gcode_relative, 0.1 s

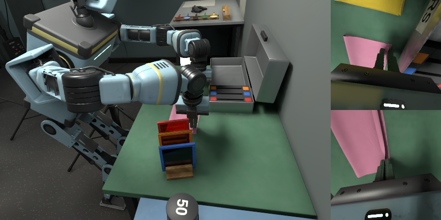R 590 -225 24, 0 14 -99, 100 0 0, 2. L 593 -25 23, 0 -13 -99, 100 -1 0, 10. Base. Camera 657 -838 542, -21 78 -58, 98 20 -9

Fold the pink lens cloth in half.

T1 G91 G1 X0.0 Y0.0 Z0.0 A0.0 B0.0 C0.0 S20.3
T2 G91 G1 X0.0 Y0.0 Z0.0 A0.0 B0.0 C0.0 S20.3
